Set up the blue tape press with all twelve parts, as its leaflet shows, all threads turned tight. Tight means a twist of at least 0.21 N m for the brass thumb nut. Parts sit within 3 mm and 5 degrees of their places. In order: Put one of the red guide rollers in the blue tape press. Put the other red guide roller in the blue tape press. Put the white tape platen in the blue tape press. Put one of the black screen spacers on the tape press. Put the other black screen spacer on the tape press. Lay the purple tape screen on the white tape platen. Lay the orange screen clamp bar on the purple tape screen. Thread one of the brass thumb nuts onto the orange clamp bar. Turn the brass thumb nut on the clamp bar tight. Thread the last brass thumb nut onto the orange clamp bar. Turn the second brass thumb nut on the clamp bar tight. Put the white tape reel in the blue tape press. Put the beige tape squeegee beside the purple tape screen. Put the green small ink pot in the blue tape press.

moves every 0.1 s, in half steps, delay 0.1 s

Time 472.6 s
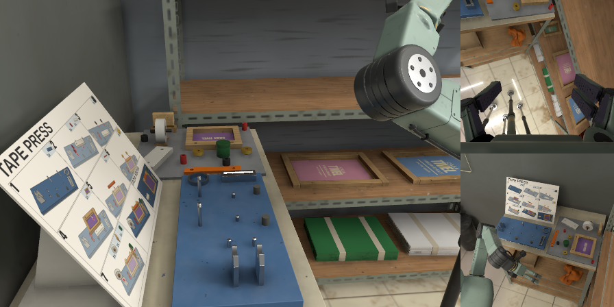C525 R594547478474588539526467591120e563537391

hold
B501498500
B502494500
B504489500
B506484500
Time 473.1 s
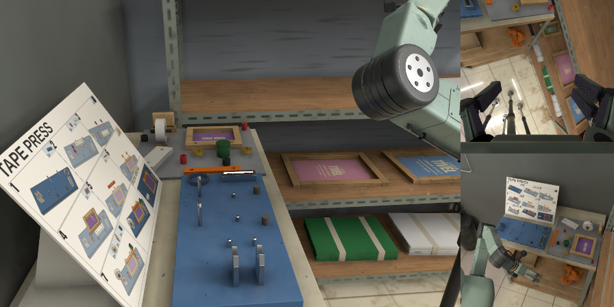C525 R593546479474588540526467591120e562537392

B508478500
B510473500
B512469500
B513466500
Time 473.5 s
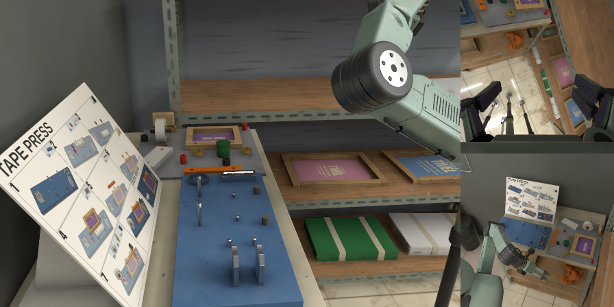C525 R586546488474588540526467591120e555537399

B514463500
B515461500
B515459500
B515459500
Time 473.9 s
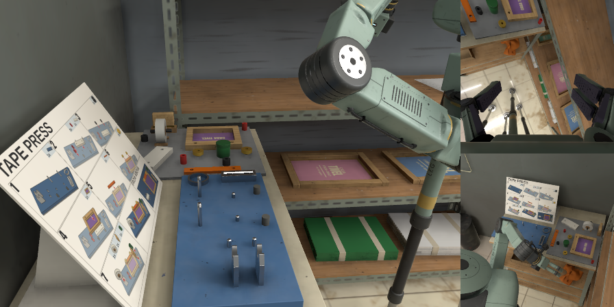C525 R574547501474588540526467591120e544537412

B516459500
B516459500
B515461500
B514462500
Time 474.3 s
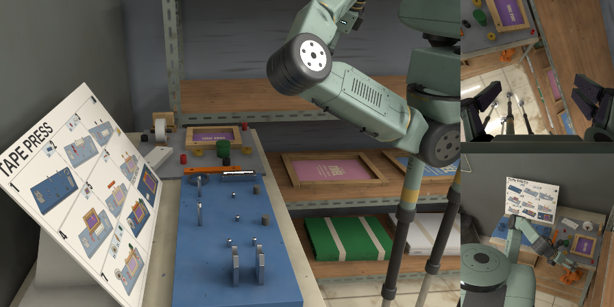C525 R561547515474588540526467591120e531537427

B513466500
B511470500
B510474500
B508478500
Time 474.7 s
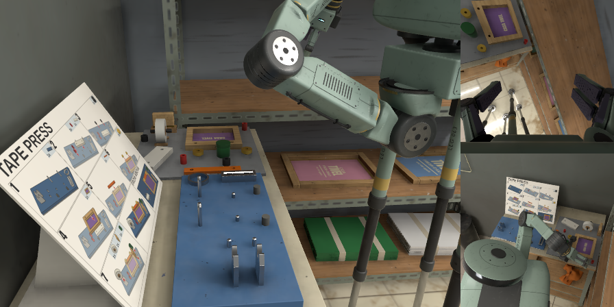C525 R551547527474588539526467591120e521537439

B506483500
B504488500
B502494500
hold
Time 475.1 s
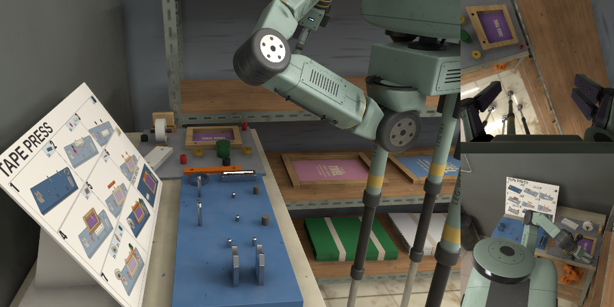C525 R546547533474588539526467591120e515537446

hold
R492504494499500501460
R478512485497500500460
R458524474496498501460e501520455
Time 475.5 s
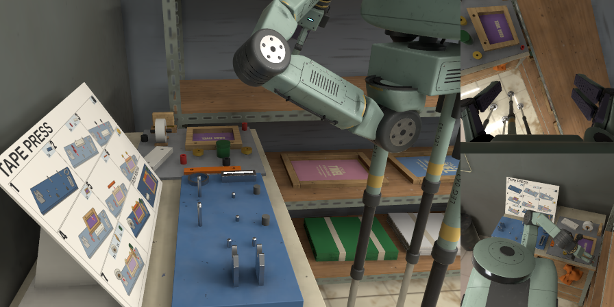C525 R545547532473588539526468591119e515537445

R440534463494496503460e508520434
R427540453491496503460e517522420
R420542449490496501460e520524420
R418544449490496504460e517532428
